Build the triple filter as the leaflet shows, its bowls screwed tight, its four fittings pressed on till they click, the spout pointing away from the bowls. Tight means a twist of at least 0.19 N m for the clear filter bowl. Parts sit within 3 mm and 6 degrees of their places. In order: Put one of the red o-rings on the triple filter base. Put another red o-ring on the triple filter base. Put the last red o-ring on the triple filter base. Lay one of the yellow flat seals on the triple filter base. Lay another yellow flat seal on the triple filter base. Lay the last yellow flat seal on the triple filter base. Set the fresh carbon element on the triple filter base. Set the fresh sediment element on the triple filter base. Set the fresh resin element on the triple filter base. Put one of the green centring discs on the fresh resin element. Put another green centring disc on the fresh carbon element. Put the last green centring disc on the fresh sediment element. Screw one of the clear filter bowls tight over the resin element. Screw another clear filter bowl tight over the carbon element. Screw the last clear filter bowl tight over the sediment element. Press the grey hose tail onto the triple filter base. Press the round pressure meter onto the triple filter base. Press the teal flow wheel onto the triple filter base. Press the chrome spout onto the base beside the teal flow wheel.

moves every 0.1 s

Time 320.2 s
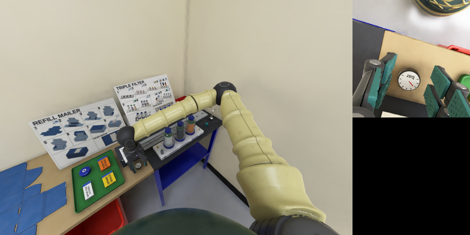C539 R447648332500600500421500438052e556565377 E484539

R500502500
R499510500
R499517500
R499516500
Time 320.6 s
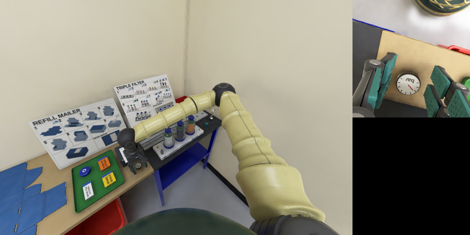C539 R446652333500600500421500438052e555567377 E484539

R500512500
hold
R500502500
R500500500500500500472
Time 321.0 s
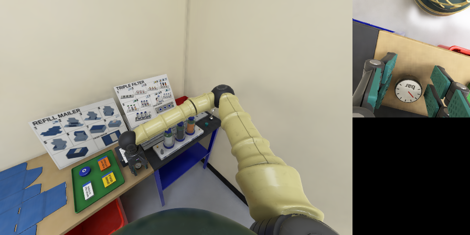C539 R446656333500600500421500439052e554569377 E484539

hold
hold
hold
hold
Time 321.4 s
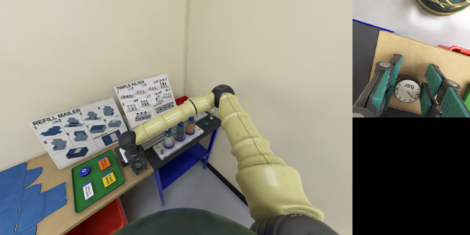C539 R447656333500600500421500439036e555569377 E484539

hold
R499482500
R499463500500501500500e506481499
R500451500500505500500e509476498
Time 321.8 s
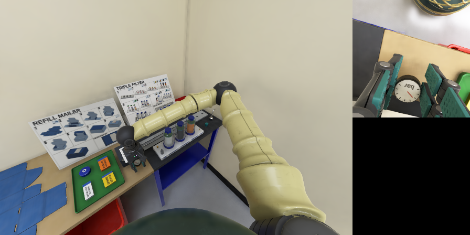C539 R446648333500600500421500439036e556564377 E484539

R502450502499511500500
R506460511499525500500
R512474522500539499500
R519490533500544499500e531493496
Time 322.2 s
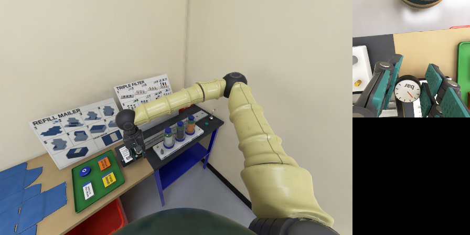C539 R450630340500600500402500480036e563554375 E484539

R523504540500544500500e534504496
R524515544500544500500e534508496
R523520542500544500500e531510496
R520522535501543500500e523509496
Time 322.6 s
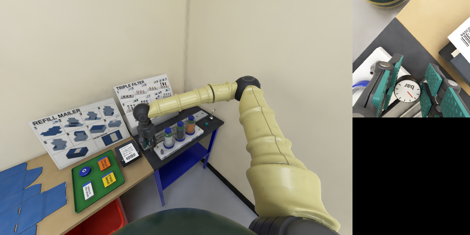C539 R461637358500600499411500547036e577557373 E484539

R515520528501539500500e516507497
R509514516501531500500e509508499
R504508506501521500500e503505500
R501504501500511499500e499499500
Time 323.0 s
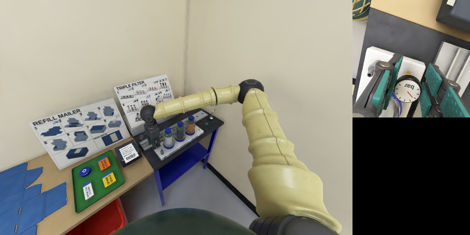C539 R464643364500600500438500578036e582560372 E484539

Re499500500
R499499500500500500500
hold
hold
R499502499
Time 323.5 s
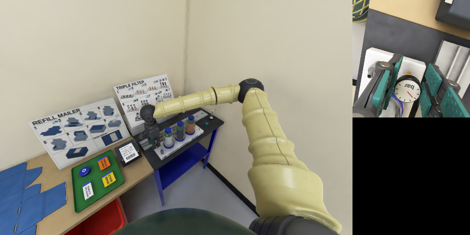C539 R464642364500600500439500579036e582560372 E484539

R499505499
R500505499
R500505500
R500505500
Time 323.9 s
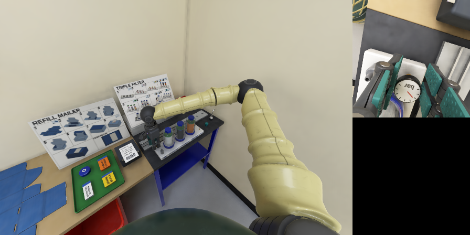C539 R464644364500600500439500579036e581561373 E484539

R500505500
R499505499
R499505499
R500505500
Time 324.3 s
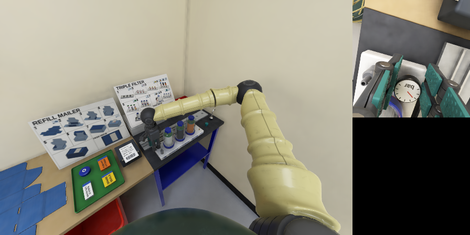C539 R464647364500600500439500579036e581562373 E484539

R500505500
R500505500
R500505500
R500507500
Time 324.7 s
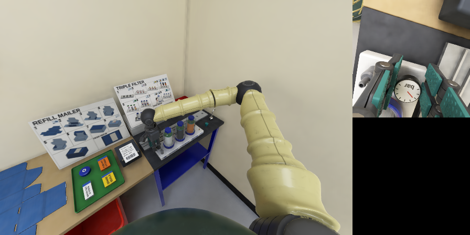C539 R464648364501600500439501579036e581562373 E484539

R500500500500500500500
hold
hold
hold
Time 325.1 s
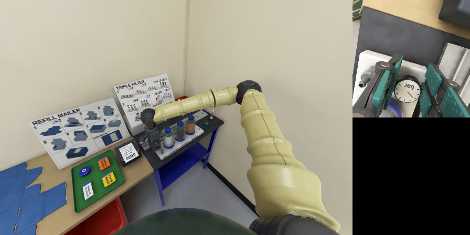C539 R464648364501600500439501579036e581562373 E484539

hold
hold
R500500500500500500514
R500500500501500501510
hold
